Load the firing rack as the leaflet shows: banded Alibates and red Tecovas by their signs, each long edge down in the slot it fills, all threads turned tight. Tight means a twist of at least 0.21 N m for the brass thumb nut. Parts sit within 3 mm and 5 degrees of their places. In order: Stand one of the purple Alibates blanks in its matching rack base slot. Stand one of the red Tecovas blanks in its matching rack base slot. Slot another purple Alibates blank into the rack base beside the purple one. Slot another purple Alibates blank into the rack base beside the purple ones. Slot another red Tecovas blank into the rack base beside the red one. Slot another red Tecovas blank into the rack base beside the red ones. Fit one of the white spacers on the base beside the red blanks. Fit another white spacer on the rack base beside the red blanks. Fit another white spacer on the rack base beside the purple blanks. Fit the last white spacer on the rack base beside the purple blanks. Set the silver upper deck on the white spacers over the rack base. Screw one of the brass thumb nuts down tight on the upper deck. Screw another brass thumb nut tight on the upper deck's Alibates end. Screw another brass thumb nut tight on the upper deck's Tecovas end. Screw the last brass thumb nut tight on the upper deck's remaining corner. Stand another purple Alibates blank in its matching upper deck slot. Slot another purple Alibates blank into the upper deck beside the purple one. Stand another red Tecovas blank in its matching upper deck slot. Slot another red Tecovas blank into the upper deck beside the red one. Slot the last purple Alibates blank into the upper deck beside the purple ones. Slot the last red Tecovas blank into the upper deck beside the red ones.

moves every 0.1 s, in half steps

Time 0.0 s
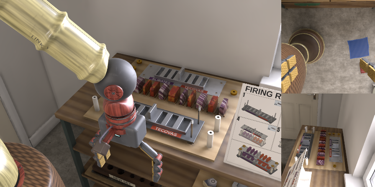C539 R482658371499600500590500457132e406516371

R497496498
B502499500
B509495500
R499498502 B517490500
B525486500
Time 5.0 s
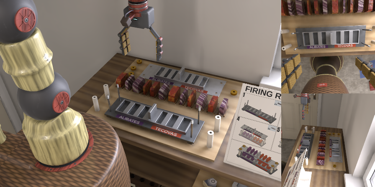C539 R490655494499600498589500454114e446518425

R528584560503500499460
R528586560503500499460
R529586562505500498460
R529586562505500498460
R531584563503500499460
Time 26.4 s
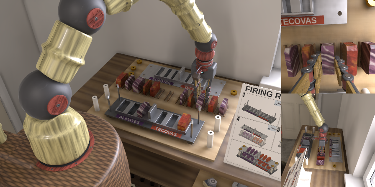C539 R549724513500600500589500454025e499574466

R497466498
R494434499
R480406498
R458398493
R434408491
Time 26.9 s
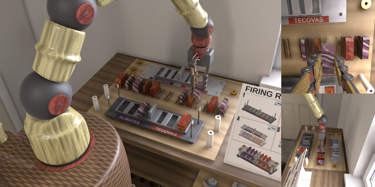C539 R543705512501600501589500454025e493561461

R412430489
R397458488
R391476487
R387488485
R386492482
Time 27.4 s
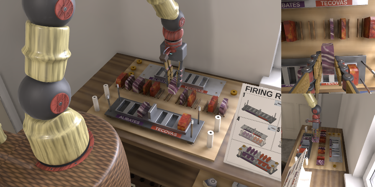C539 R516698508501600500589499454025e476546457

R386492482
R387494485
R387500485
R388508483
R396526485
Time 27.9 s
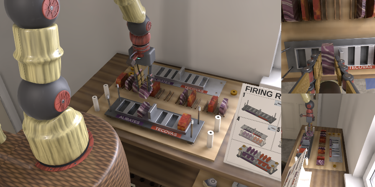C539 R486699505501600500589499454025e461540456

R408544488
R437558490
R467560493
R489538496
hold
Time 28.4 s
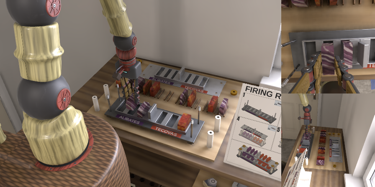C539 R474712503500600500589500454025e457546463

hold
R500494496
hold
hold
R503498499
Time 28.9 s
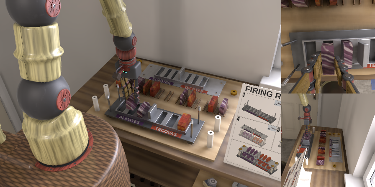C539 R474711503500600500589500454025e457546463

hold
R504496497
hold
R501496498
hold
R499500497
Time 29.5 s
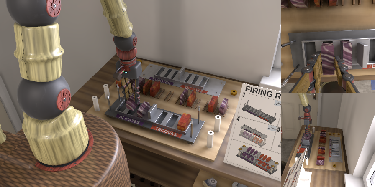C539 R475712503500600500589500454025e458547463

R500508496499500502500
R500514496
R502518497
R501518498
R499518497
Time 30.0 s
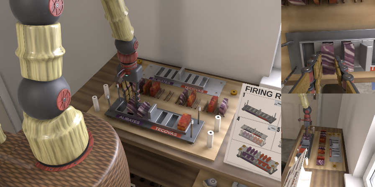C539 R475716503499600499589500454025e459550466

R499516497
R502510497
R502504497
hold
hold
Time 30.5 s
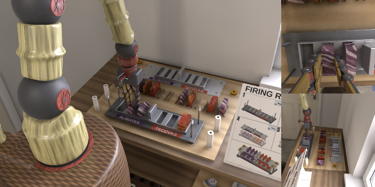C539 R474719503500600500589500454025e460552468

R501500498500500500511
hold
hold
hold
hold
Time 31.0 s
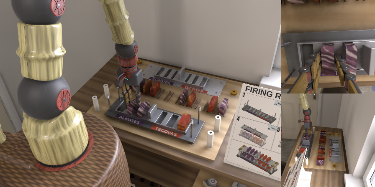C539 R475720503500600500589500454035e460553468

hold
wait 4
R499496497
hold
R500496496
hold
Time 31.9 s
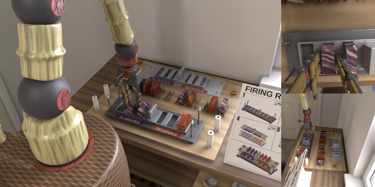C539 R474720503500600500589500454036e460552468

hold
R501466498
R503434504500500500506
R504414525
R503416548
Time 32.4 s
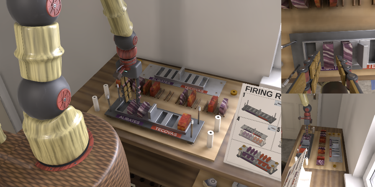C539 R475709505500600500589500454036e457545462

R508442580
R511474603
R512504610
R512518610
R511530603
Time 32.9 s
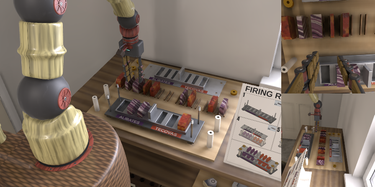C539 R477704531500600498589500454042e456550472

R511534595
R507544573
R503546548
R503532520
hold
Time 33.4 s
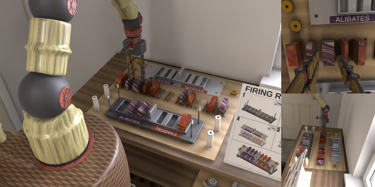C539 R479715549500600498589500454042e458564485

hold
hold
R499498497
hold
R500498500
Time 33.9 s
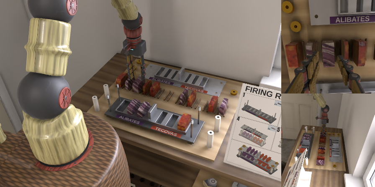C539 R479715548500600499589500454042e458564485

hold
hold
hold
R502518497
R502536497
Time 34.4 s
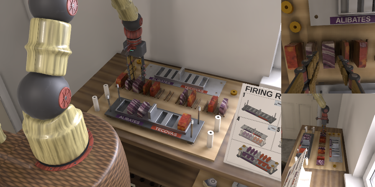C539 R479718548500600499589500454042e458565485

R502540497
R502528501
R500518496
R500506496
R499500497
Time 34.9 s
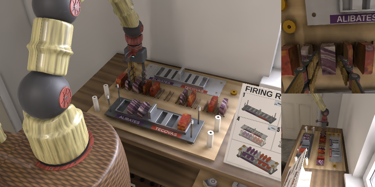C539 R479724549500600499589500454042e459570488

hold
hold
R501496498500500500460
R502496497500500500460
R502496497500500500460
hold
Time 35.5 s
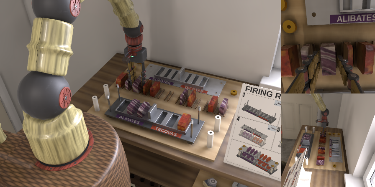C539 R479724549500600499589500454036e459571488

R499496497500500500460
hold
hold
hold
hold
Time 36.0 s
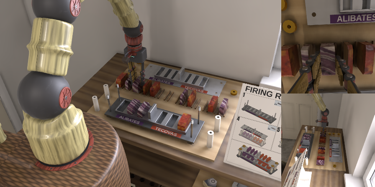C539 R479724549500600499589500454029e459571488

hold
hold
hold
R502496497
R502494497
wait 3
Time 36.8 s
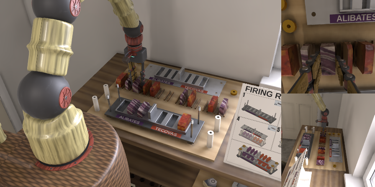C539 R479724548500600499589500454029e459570488

R500470496
R498444492
R492422477
R483416453
R476422436
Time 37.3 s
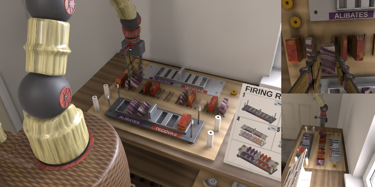C539 R477711544500600500589500454029e457558481

R471436424
R468450418
R467458415
R468470411
R466486410
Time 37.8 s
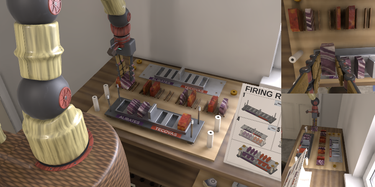C539 R468698523500600500589500454029e451542465

R468520418
R476548436
R486562460
R495554481
R499530493
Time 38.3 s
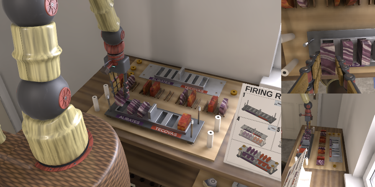C539 R463710509500600499589500454029e450546466

hold
hold
hold
R501504498502500501500
R502512501
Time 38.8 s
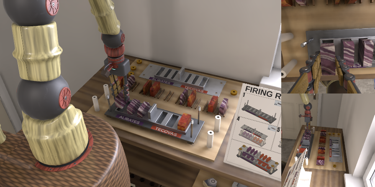C539 R463712508500600500589500454029e451547466

R503518499
R503518499
R501518498
R499516497
R500512496
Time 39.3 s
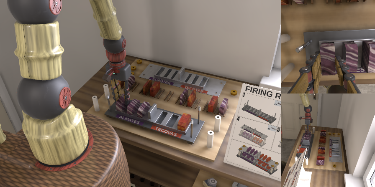C539 R463718509499600500589500454029e452552470

R502508497
hold
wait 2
R499498497500500500511
hold
hold
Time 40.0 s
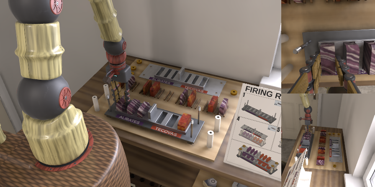C539 R463719509499600500589500454029e452553471

hold
hold
hold
hold
hold
R501470498
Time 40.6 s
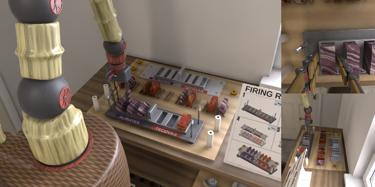C539 R463720509499600500589500454040e452553471

R501442498
R501414498
R499404502500500500497
R499406527
R497426551
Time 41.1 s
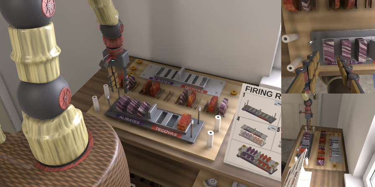C539 R463699511500600500589500454040e448539460

R494464577
R492502592
R492526596
R493530595
R491532589
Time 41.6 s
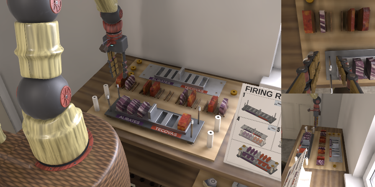C539 R461700535500600499589500454037e447547472

R491532589
R491538589
R493540586
R494544563
R497542537
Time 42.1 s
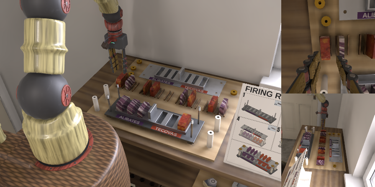C539 R458711557500600498589500454037e446563488

R499526513
hold
hold
hold
R501518498
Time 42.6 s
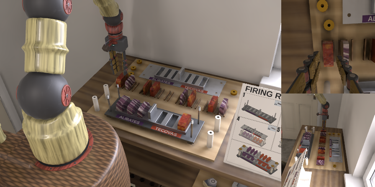C539 R458714559500600500589500454037e446566490

R503536499
R501540498
R501528498
R500518496
R500508496
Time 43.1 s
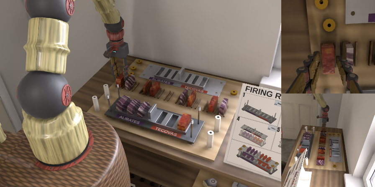C539 R458723559500600499589500454037e447573493

R502500497
hold
R501496498500500500463
hold
hold
hold
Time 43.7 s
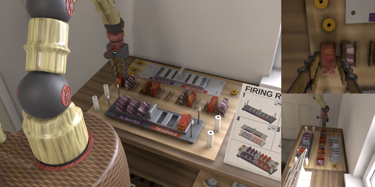C539 R458724559500600499589500454033e447573493

hold
hold
hold
hold
hold
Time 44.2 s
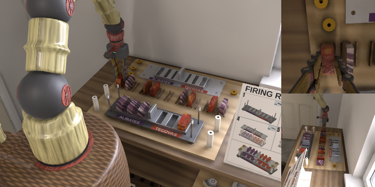C539 R458724559500600500589500454025e447573493

hold
R502468497
R503438495
R511410485
R520404468
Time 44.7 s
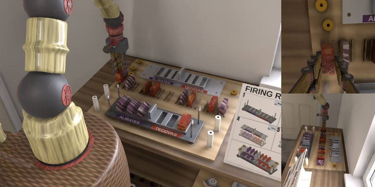C539 R459714558500600500589500454025e447565489

R536414452
R549434433
R557460422
R560476417
R563490412
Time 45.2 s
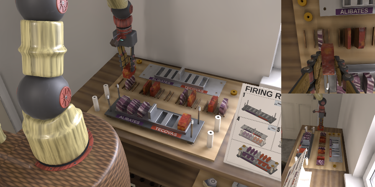C539 R472699541499600500589501454025e453550475

R563498412
R563500412
R562500411
R563498412
R563500412
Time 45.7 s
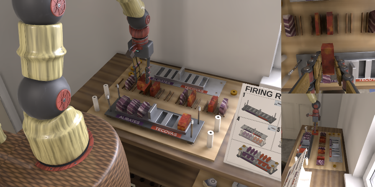C539 R488700518499600500589501454025e462545463

R563500412
R563500412
R563502412
R562506411
R561516415e548506476
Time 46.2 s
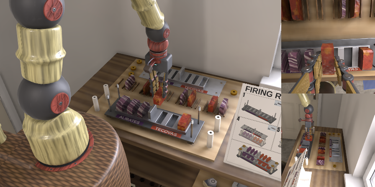C539 R505701495499600500589501454025e471542452

R558528422e551516483
R542542441e545530498
R523548463e536538509
R509530484e521526512
Re507512508
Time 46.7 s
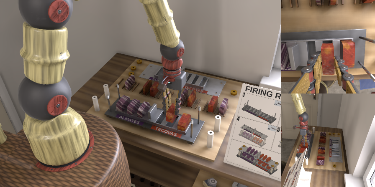C539 R515712482499600500589501454025e482548450

hold
hold
hold
hold
hold
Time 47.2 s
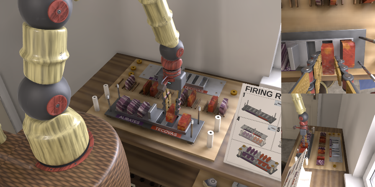C539 R515711482499600500589500454025e482548450

R497496501
hold
R498496499
hold
hold
R498504499
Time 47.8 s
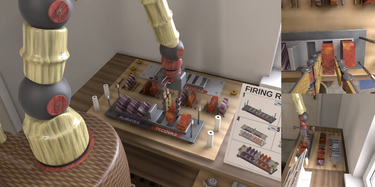C539 R515712482499600500589500454025e482548450

R498512499
R498518499
R498518499
R497518496
R498518499
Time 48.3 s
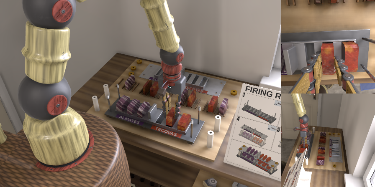C539 R514717482499600499589501454025e484552452

R498512499
R498508499
hold
hold
R497500498502500501511
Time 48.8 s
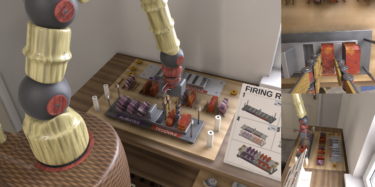C539 R515719482499600500589500454025e485554453

hold
R497500498500500500500
hold
R498498499
hold
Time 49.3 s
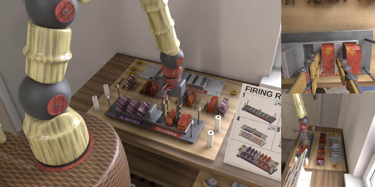C539 R514720483499600500589501454036e485554453

hold
hold
hold
R498470499
R500442500500500500497
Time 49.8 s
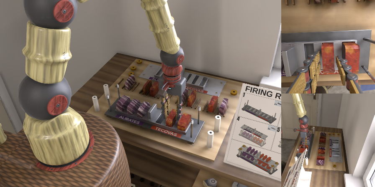C539 R515716483499600500589501454036e484553452

R511418504
R527416513
R556442531
R578478544
R592506549
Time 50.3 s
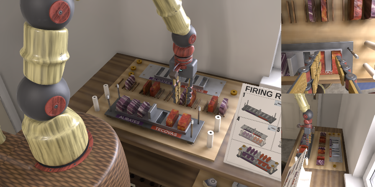C539 R528703490499600500589501454033e483546449

R592514549
R589516546501500498500
R587514545
R586518546
R583524544
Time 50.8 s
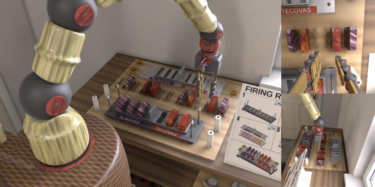C539 R552709503498600499589501454033e497560456

R561532534
R538536522
R514522508
R502504501
hold
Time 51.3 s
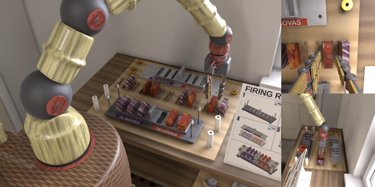C539 R560715507499600500589501454033e503570460

hold
hold
hold
R499516502
R498534503
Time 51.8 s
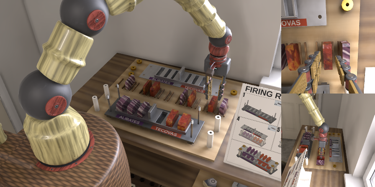C539 R560718507499600500589501454033e503571460

R497538501
R497528501
R498516499
R497508498
R498500499
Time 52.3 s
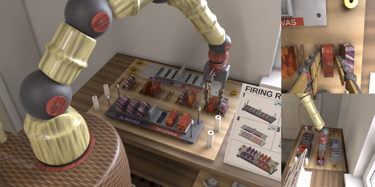C539 R560724507499600500589501454033e505577462

hold
R498496499501500498467
hold
hold
hold
hold
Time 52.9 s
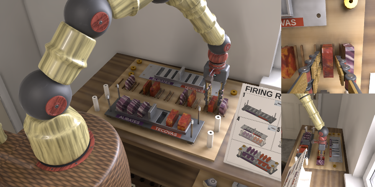C539 R560724507500600500589500454029e505577462

hold
hold
hold
hold
hold
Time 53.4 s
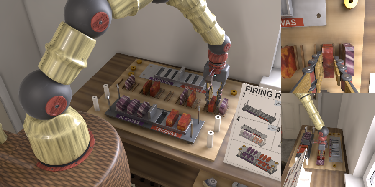C539 R560724507500600500589500454021e505577462

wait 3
R497496498
hold
hold
R494470499
R489442496
R474420492
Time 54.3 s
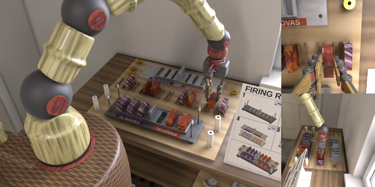C539 R559717507500600500589500454021e503572461

R452418482
R430428477
R417444472
R409462470
R407472470
